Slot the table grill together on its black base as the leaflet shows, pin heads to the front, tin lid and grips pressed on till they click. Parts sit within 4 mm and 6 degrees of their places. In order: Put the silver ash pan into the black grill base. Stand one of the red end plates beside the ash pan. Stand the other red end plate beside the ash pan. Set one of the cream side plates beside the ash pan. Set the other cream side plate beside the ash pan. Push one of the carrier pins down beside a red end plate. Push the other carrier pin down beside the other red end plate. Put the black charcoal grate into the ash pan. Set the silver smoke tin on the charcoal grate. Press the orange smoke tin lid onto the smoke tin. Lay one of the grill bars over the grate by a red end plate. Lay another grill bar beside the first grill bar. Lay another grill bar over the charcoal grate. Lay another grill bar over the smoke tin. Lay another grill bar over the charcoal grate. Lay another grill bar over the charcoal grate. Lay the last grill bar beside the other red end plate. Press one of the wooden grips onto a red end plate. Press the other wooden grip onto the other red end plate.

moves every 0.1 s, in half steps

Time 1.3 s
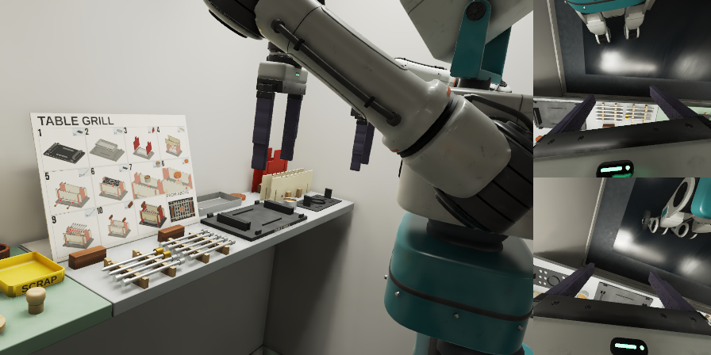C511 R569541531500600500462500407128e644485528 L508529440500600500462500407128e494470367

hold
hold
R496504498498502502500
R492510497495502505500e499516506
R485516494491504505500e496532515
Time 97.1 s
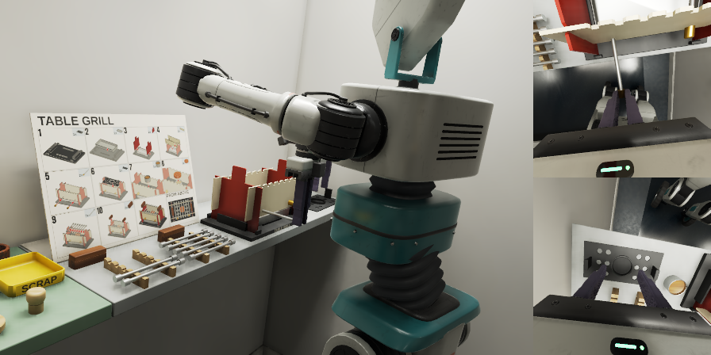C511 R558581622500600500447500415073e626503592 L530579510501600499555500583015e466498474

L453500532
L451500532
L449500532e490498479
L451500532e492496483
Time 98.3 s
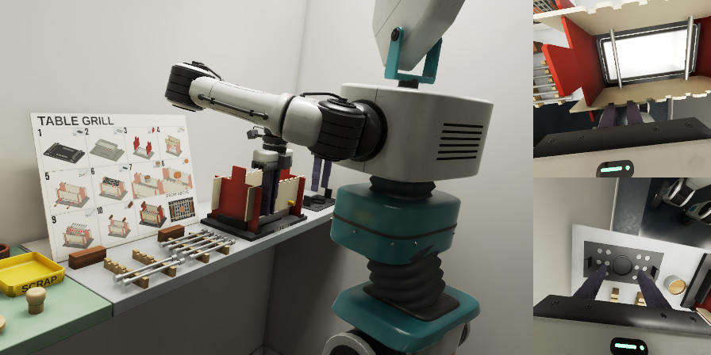C511 R558581622500600500447500415073e626503592 L510579523501600499555500583015e462500467

hold
hold
R500514500500502500500 L498500500500500500513
R500528500
R500542500
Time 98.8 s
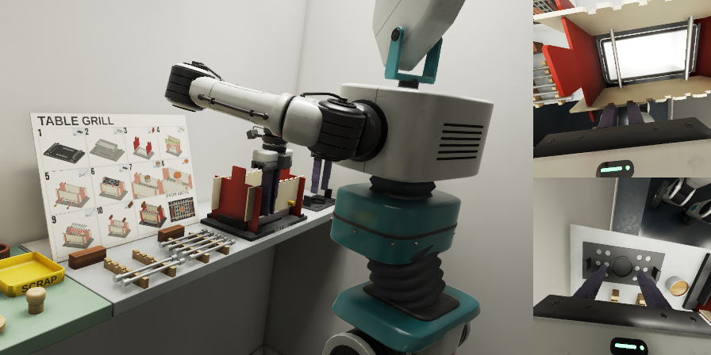C511 R558584622500600500446500416073e626505592 L510579523501600499555500583027e462500467

R498548500502500502500
R500542500
R500528500 L502498500
R500514500 L507486495
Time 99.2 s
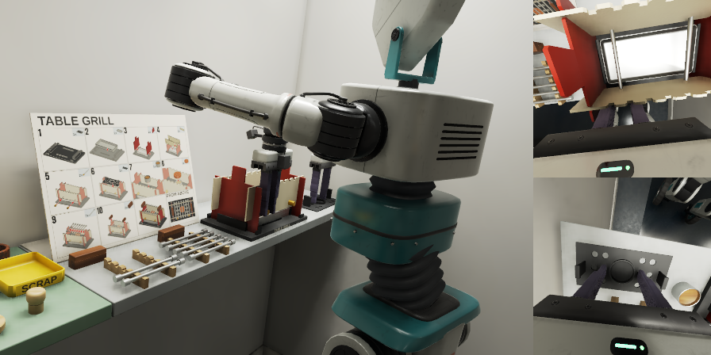C511 R558592622500600500446500416073e626509592 L510579523501600499555500583028e462500467

R500504500500500500460 L513474490
R500500500500500500460 L514470484500492500500
R500500500500500500460 L513468476500482500500
L512470468500472500500
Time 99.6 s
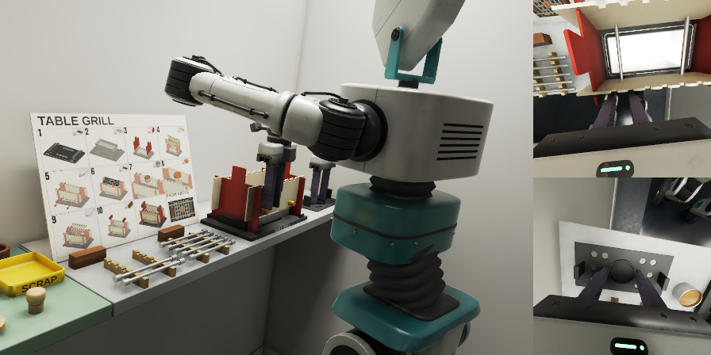C511 R558593622499600500446500416060e626509592 L513573520501600500550500587028e462497465

R500500498500500500490 L512472462500466500500e497476478
R500500498500500500490 L508474461500464500500e495474470
R500500498500500500490 L502480462500464500500
L498486466498470498500
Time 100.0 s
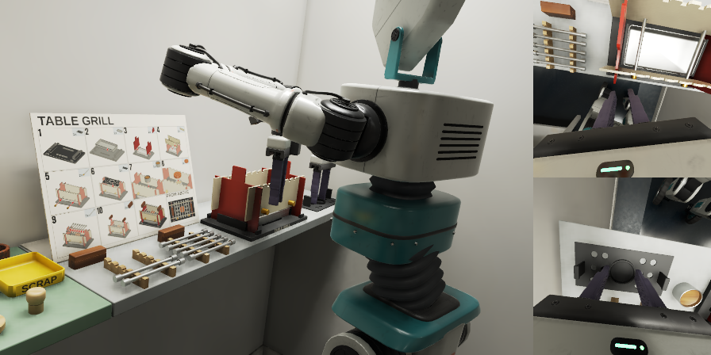C511 R558593622499600500446500416060e626509592 L515567512500600501525499597028e461492459

L497492474498478498500
L496496486500488500500
hold
hold
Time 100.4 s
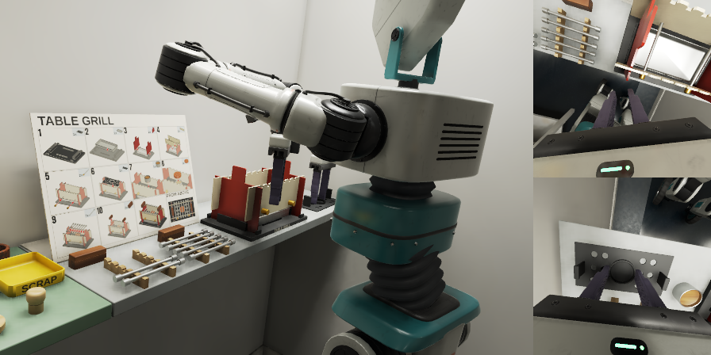C511 R558593622499600500446500416060e626509592 L514566508501600501514499599028e460491455

L500500500498500500500
hold
R500500500
R500498500 L500500498500498500500
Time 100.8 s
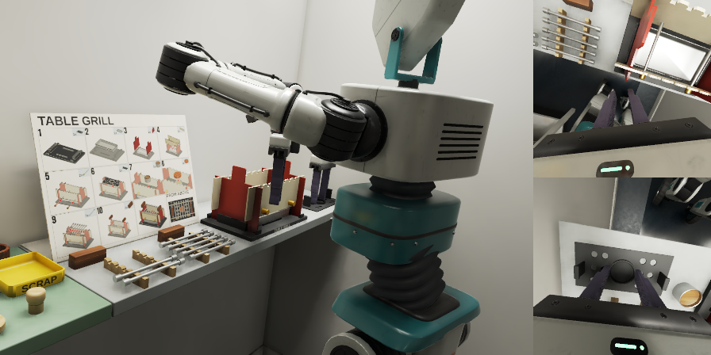C511 R558593622499600500446500416060e626509592 L514566508501600500514500599028e460491456

R500488498 L497500490500490500500
R498474496 L492498481500482500486
R488450487 L482498468500474500500
R481428476e498464498 L475502459500468500500
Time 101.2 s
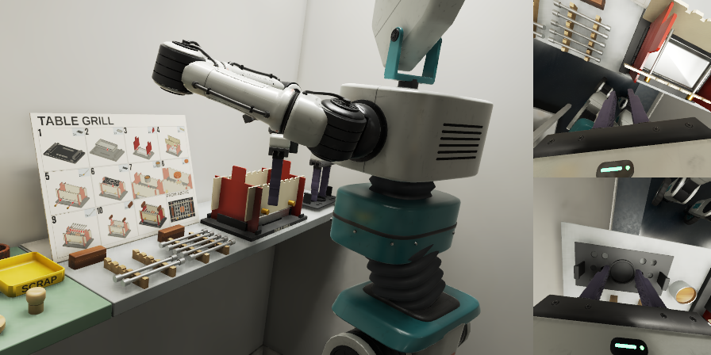C511 R557588620500600500446500416060e626507592 L512566504501600500502500600028e459492451

R476410467 L469508457500464500500
R471402461 L463510458500464500500
R467404456 L461514458498464500500
R466406454500502500500 L459516460498464502500
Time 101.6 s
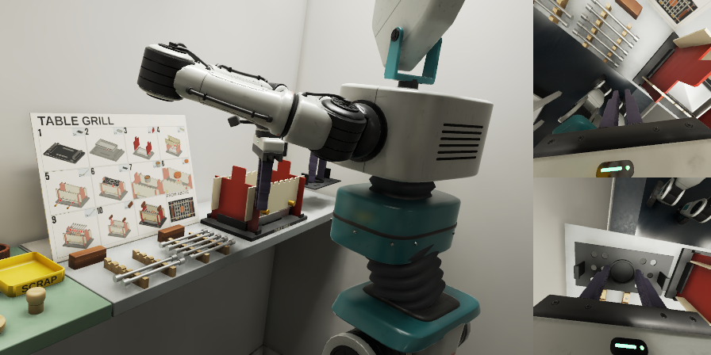C511 R552569612500600501446500416060e624499591 L504568495501600500474500597014e457495436

R466408452e475456491 L459518462500464502500e501512437
R464412450e471454489 L461520462500464500500
R459420442e464460488 L462522464500464500500
R454428437e458466487 L458522467498464502500
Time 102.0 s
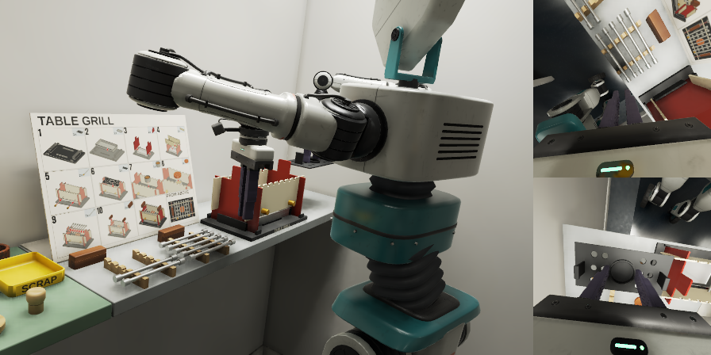C511 R543551601500600501445500416060e618490589 L496572487501600501449500586014e457498422

R448444430e452468483 L458524469498464502500
R443458422e446474482 L460524468500464500500
R438474419500502500500e439478479 L460526468500464500500
R438486417e439482477 L460524468500466500500
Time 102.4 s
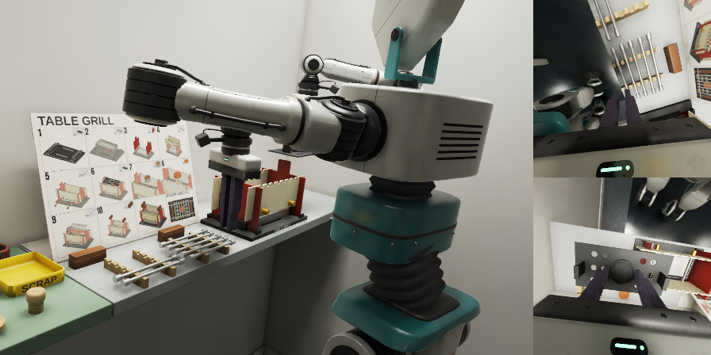C511 R531542584500600501444501417060e606484585 L487578480501600500427500569014e460503410

R438498417e439488475 L465520474500472502500
R436502417500500502500e438494473 L474514481498478502500
R438504417e436496469 L487508489498488500500
R438504417e433496463
